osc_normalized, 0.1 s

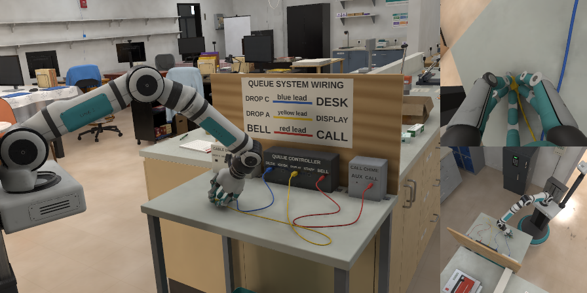R 643 -6 880, -17 62 -77, 20 -74 -64, 17, tips 0 -18 147, 18 -6 147, 11 12 146, -11 12 146, -17 -6 147. Base. Camera -87 -1171 1467, 52 81 -28, 82 -56 -7

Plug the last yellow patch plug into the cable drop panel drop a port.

[0.000, -0.003, -0.007, 0.000, 0.000, 0.000, 0.84, 0.000, 0.008, -0.003, 0.000, 0.000, 0.000, 0.015, 0.020, -0.003, -0.009, 0.014, -0.003, 0.000, 0.000, 0.000, 0.000, 0.000, 0.000]
